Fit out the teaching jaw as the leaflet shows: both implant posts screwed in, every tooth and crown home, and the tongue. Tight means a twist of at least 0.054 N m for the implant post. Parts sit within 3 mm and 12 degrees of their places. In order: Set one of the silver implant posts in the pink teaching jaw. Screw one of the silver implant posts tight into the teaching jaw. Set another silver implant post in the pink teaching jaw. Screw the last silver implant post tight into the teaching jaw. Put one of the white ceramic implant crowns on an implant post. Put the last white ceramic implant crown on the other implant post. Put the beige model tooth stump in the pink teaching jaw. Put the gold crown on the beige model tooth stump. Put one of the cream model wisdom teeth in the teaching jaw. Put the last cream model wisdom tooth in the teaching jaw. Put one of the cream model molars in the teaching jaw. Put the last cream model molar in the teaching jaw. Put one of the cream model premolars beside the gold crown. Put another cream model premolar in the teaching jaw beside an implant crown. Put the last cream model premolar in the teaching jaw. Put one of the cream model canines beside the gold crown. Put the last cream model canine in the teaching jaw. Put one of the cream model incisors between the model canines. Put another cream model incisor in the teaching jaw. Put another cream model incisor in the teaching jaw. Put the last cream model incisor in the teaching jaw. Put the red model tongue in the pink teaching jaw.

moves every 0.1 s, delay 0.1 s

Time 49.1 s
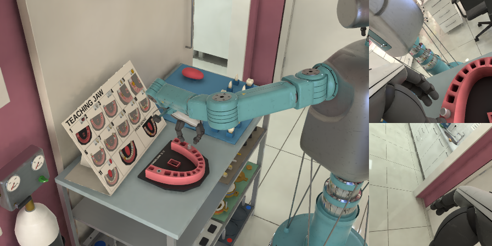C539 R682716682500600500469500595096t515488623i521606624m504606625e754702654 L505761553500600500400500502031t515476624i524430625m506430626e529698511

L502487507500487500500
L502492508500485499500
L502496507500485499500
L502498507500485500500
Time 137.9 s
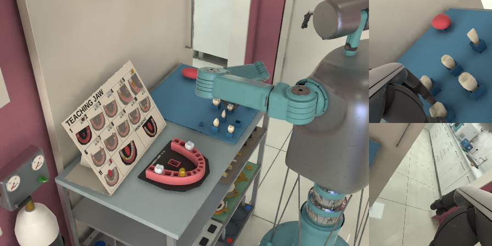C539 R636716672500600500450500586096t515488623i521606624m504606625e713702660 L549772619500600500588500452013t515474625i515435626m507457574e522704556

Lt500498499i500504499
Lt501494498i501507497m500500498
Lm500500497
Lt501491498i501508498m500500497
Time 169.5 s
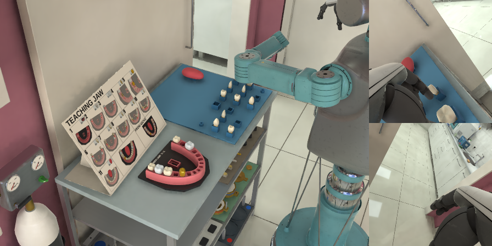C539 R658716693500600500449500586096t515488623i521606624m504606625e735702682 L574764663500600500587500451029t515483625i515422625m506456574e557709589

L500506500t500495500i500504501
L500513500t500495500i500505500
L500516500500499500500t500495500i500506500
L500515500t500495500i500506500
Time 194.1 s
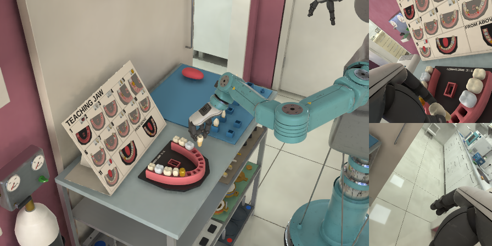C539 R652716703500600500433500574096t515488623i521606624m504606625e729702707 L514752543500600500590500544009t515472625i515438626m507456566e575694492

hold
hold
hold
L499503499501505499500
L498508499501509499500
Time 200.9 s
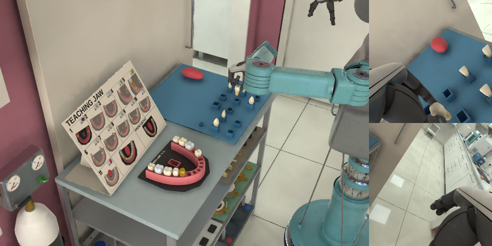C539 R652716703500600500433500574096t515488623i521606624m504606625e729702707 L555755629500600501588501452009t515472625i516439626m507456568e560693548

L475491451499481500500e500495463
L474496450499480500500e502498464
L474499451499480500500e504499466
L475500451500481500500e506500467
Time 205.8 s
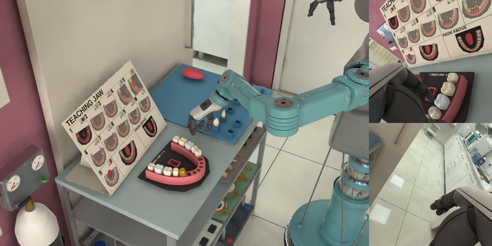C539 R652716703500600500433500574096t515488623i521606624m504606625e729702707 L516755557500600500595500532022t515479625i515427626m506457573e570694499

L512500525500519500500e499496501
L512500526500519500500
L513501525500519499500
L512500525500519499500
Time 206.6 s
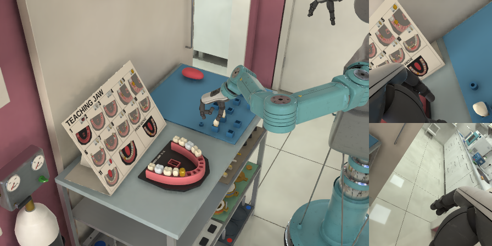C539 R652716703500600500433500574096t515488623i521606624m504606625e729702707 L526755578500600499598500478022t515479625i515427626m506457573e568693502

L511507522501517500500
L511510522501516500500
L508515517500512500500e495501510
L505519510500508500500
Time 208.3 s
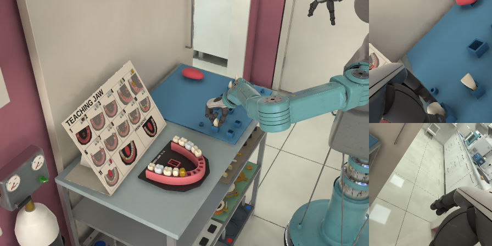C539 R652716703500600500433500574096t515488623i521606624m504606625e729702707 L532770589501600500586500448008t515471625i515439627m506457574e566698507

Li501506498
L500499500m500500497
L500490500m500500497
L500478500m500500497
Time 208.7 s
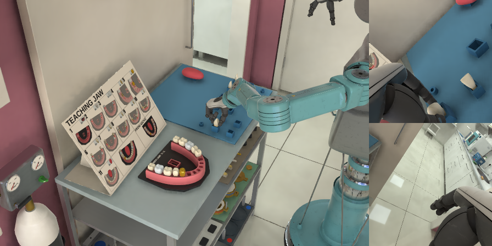C539 R652716703500600500433500574096t515488623i521606624m504606625e729702707 L532770589501600500586500448007t515471625i516440626m506457571e566698507

L499465498
L498459494500502500500m500500497
L493464481500507500500
L487476466500511500500
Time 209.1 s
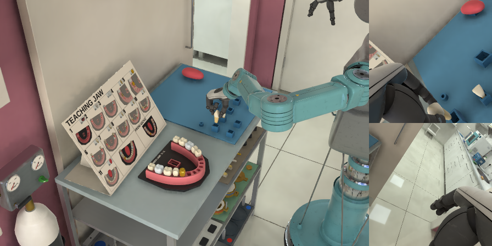C539 R652716703500600500433500574096t515488623i521606624m504606625e729702707 L532757588501600500585500447007t515471625i516440626m506456568e567694504

L484488457500513500500
L483495455500514500500
L482498453500515500500
L482499452500516500500
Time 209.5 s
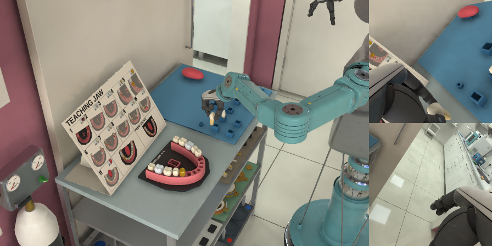C539 R652716703500600500433500574096t515488623i521606624m504606625e729702707 L525751571501600500574500433008t515471625i516440626m506456566e576694491

L482500451500516500500
L482500451500516500500
L483501451499516500500
L483501452499516501500
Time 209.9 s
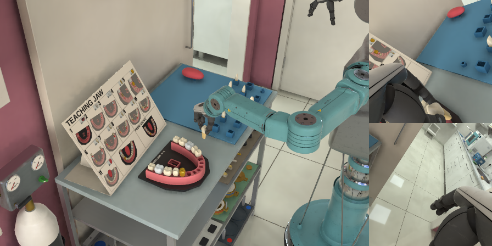C539 R652716703500600500433500574096t515488623i521606624m504606625e729702707 L517750551501600501558500418008t515471625i516440626m506456566e583696483

L482500453500516501500
L483500454500515500500
L485500460500513500500
L487500467499511500500e487496512
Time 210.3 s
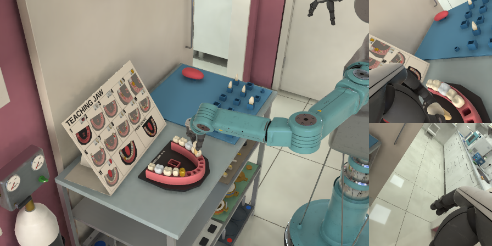C539 R652716703500600500433500574096t515488623i521606624m504606625e729702707 L509751531501600501538500408007t515471625i516440626m506456566e582696484

L491503476499509500500e487496513
L493504482499506501500
L496504490
L498502496499501500500
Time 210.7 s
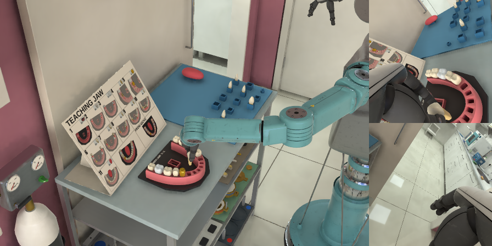C539 R652716703500600500433500574096t515488623i521606624m504606625e729702707 L505751520500600501526500403008t515471625i516440626m506456566e577695489

L500500500
hold
hold
L499503501499500499500
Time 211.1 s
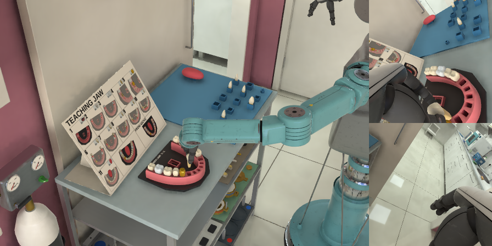C539 R652716703500600500433500574096t515488623i521606624m504606625e729702707 L505752519500600500525500403008t515471625i516440626m506456566e577695490

L499508502498500499500
L499515502498500499500
L500519500
L500520500
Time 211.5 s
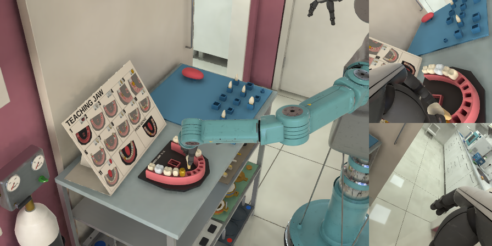C539 R652716703500600500433500574096t515488623i521606624m504606625e729702707 L504755520502600498525497403007t515471625i516440626m506456566e575696491

L500519500
L500517500
L500515500
L500513500
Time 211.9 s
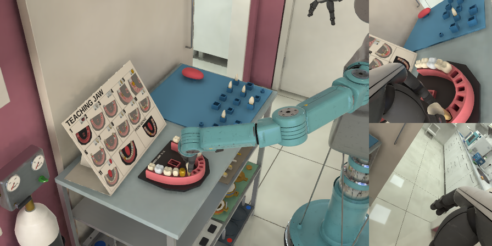C539 R652716703500600500433500574096t515488623i521606624m504606625e729702707 L504763520502600498525497403007t515471625i516440626m506456566e574698493

L500511500
L500508500
L500505500
hold
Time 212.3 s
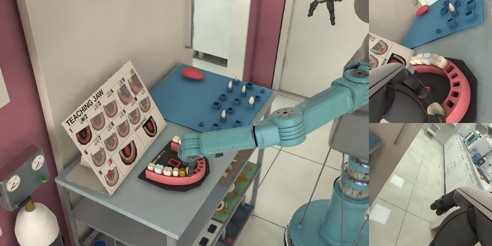C539 R652716703500600500433500574096t515488623i521606624m504606625e729702707 L504768520502600498525497403008t515471625i516440626m506456566e574699494

hold
L500501500t501495499i501504499m500499499
L500502500t500498500i500501500m500500499
Lt500501500i500499500m500501500
Lt500501500m500501501
L500500500t500502500i500498500
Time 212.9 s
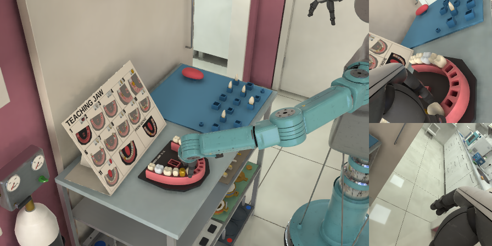C539 R652716703500600500433500574096t515488623i521606624m504606625e729702707 L504768520501600498525497403009t515472625i516439626m506457566e573700494

L500497500t500502500i499497500
L500486500t500506500i499493500m500500501
L501475502501499500500t500507500i499490500m500499503
L506470510501498501500t500504500m500499504
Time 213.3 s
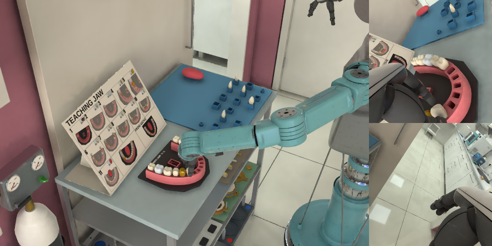C539 R652716703500600500433500574096t515488623i521606624m504606625e729702707 L504765520502600498525497403016t515476625i515434626m506457567e574699493

L513472520501496501500m500499504
L518481530501493500500m500500502
L522492537501492500500m500500502
L526498543501491500500m500500502
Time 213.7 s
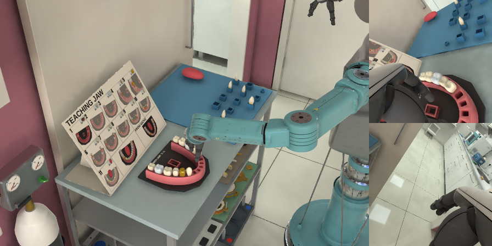C539 R652716703500600500433500574096t515488623i521606624m504606625e729702707 L510755529501600499532499405022t515479625i515427626m506456571e580696486

L529500547501490500500m500500502
L530500549501489500500m500500502
L530500550501489500500
L529500550501489500500
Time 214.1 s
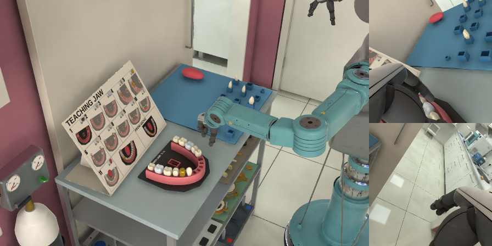C539 R652716703500600500433500574096t515488623i521606624m504606625e729702707 L523755548500600499546499411022t515479625i515427626m506456573e585697481

L529500550501490500500
L530500550501490499500
L530500549501489499500e480495518
L529500549500489500500e476492524
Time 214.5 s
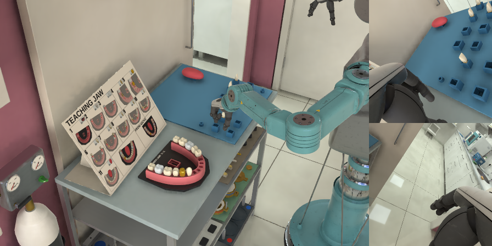C539 R652716703500600500433500574096t515488623i521606624m504606625e729702707 L536755569500600500558500419022t515479625i515427626m506456574e582696484

L528499549500489500500
L529500549500488500500
L529500550501488500500
L529500549501489500500e472497553
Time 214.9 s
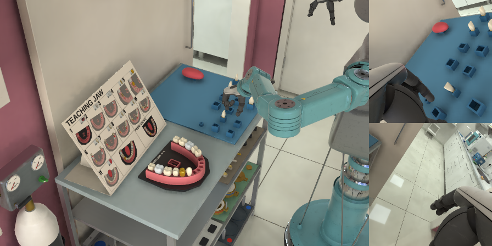C539 R652716703500600500433500574096t515488623i521606624m504606625e729702707 L548755590500600500571500429022t515479625i515427626m506456574e571694498

L529500549500489500500e474495559
L529500549500489500500e479498566
L529501548500490500500e485500567
L527505546500490500500e491503565
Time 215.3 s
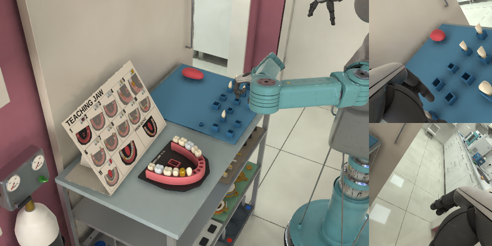C539 R652716703500600500433500574096t515488623i521606624m504606625e729702707 L561755610500600500581500441022t515479625i515427626m506456574e561693523

L524511541500491500500e497507559
L517517529501494500500e501511542
L510520516501497500500e502512524
L504515505
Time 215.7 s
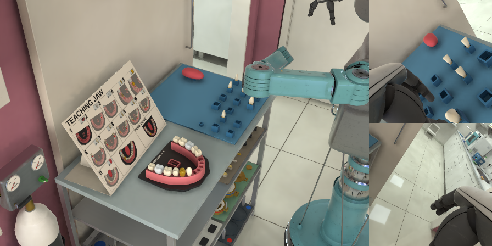C539 R652716703500600500433500574096t515488623i521606624m504606625e729702707 L570760625500600500587500450022t515479625i515427626m506456574e560695547

hold
L500500500500500500500
hold
L500501500t500496500i500505500
L499507500500501500500t500494500i500508500
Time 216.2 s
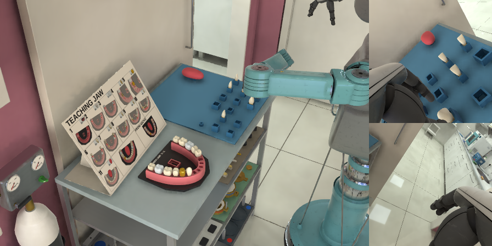C539 R652716703500600500433500574096t515488623i521606624m504606625e729702707 L571763626500600500587500451022t515479625i515427626m506456574e560697549

L499513500500503500500t500494500
L500516500t500494499i501508499
L501516499t500495500i501508500
L500511500t500495500i501507500
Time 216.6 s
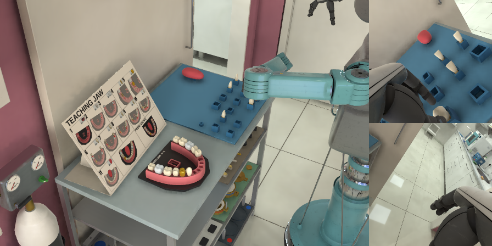C539 R652716703500600500433500574096t515488623i521606624m504606625e729702707 L571767626500600500586500449011t515472625i515435626m506456574e560700549

L500505500i501506500
L500502500t500497499i500504498
Lt501494498i501506497m500500497
hold
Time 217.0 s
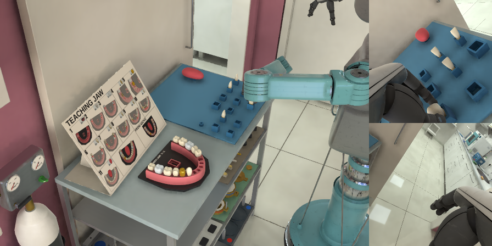C539 R652716703500600500433500574096t515488623i521606624m504606625e729702707 L571770626500600500586500449008t515471625i516440626m506456574e560702549

Lm500500497
L500499500m500500497
L500489500
L499476500m500500497e499484498
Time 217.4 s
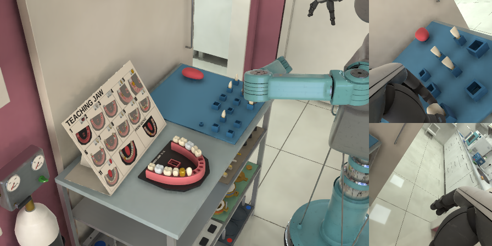C539 R652716703500600500433500574096t515488623i521606624m504606625e729702707 L571770625500600500586500449007t515470624i516440625m506456570e560702549

L497462497e499476494
L494455493500498500500m500500497e499474489
L483462482500494500500e499479477
L472475470499491500500e500486467
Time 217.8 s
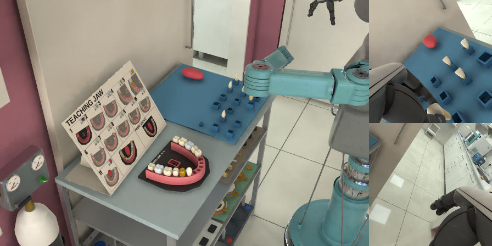C539 R652716703500600500433500574096t515488623i521606624m504606625e729702707 L570756624500600500586500450007t515470624i516440625m506456567e560693546

L465487462499489500500e501493459
L464494459500488500500e503500457
L464498458500488500500e506501459
L465499458500488500500e508502460
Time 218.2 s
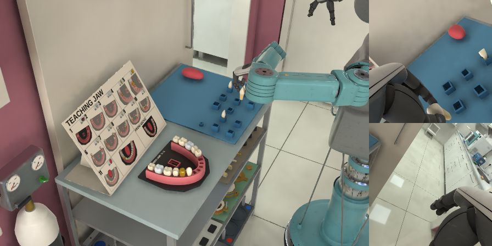C539 R652716703500600500433500574096t515488623i521606624m504606625e729702707 L556749610500600500593500463007t515470624i516440625m507456566e560690530

L467500456500488500500e510502463
L470501454499487500500e511503464
L472500453499487500500e514503463
L474499452500488500500e516503465
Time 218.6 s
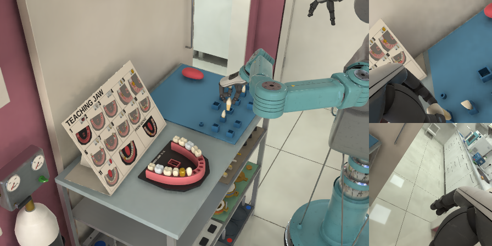C539 R652716703500600500433500574096t515488623i521606624m504606625e729702707 L542749592500600500598500480007t515470624i516440625m507456566e563691514

L476499450500488501500e518503465
L477501450499487500500
L478500450500487500500
L479500450500488500500
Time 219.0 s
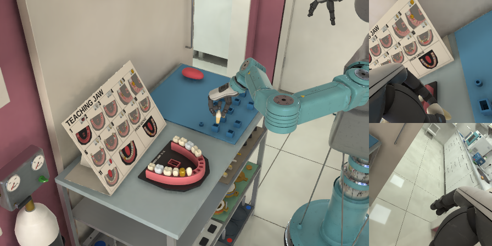C539 R652716703500600500433500574096t515488623i521606624m504606625e729702707 L530748571500600500600500498007t515470624i516440625m507456566e570692499

L480500449500488501500
L480500451499488500500
L482500456499489500500
L485500464500491500500
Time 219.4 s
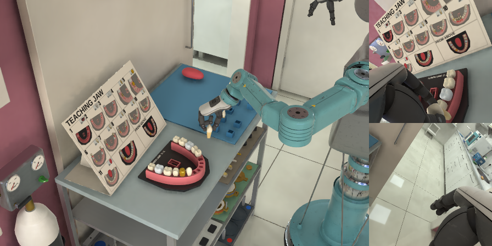C539 R652716703500600500433500574096t515488623i521606624m504606625e729702707 L521749550500600500599500516007t515470624i516440625m507456566e578694488

L489502473500493500500
L492504481500495501500
L495503490
L499502496
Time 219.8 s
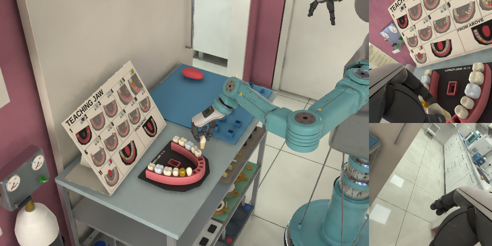C539 R652716703500600500433500574096t515488623i521606624m504606625e729702707 L516749538500600500596500527007t515470624i516440625m507456566e582695484

L500500499499500500500
L500500500
hold
hold
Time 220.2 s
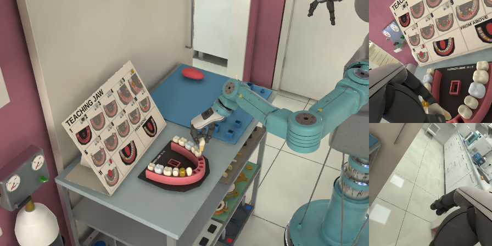C539 R652716703500600500433500574096t515488623i521606624m504606625e729702707 L515750537500600500596500527007t515470624i516440625m507456566e582695484

L498501501500497498500
L496504501500496496500
L497513501500497496500
L499522500
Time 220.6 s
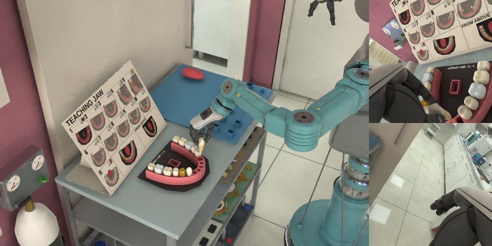C539 R652716703500600500433500574096t515488623i521606624m504606625e729702707 L515750537503600500595498530007t515470624i516440625m507456566e581695485

L500524500
L500523500
L500520500
L500518500
